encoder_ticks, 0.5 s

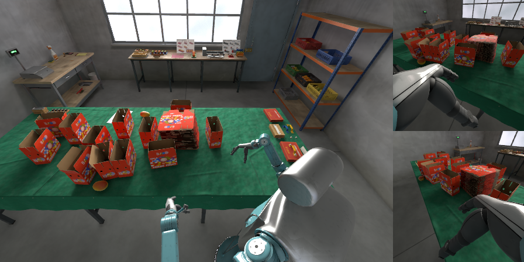R joints 15 22 12 120 52 -99 35, 421 -242 400, -10 61 -79, 98 -8 -18, 96, tips 15 -12 123, 21 104 125, 4 106 125. L joints 51 77 -62 113 84 -38 51, 442 272 399, -6 -62 -78, -99 -7 14, 96, tips 15 12 123, 21 -106 124, 4 -106 125. Torso joints 506. Base. Camera 102 484 1322, 53 -51 -67, -68 -73 1
2216,2303,2179,3411,2637,927,2445,96,15,-12,123,21,104,125,4,106,125,2628,2930,1343,3338,3002,1616,2626,96,15,12,123,21,-106,124,4,-106,125,506,0,0,2048

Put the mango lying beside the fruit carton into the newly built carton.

2214,2304,2181,3413,2638,927,2444,96,16,-13,123,21,106,124,4,106,125,2628,2931,1343,3341,3000,1617,2630,96,15,13,122,21,-105,124,4,-106,125,506,90,65,2013
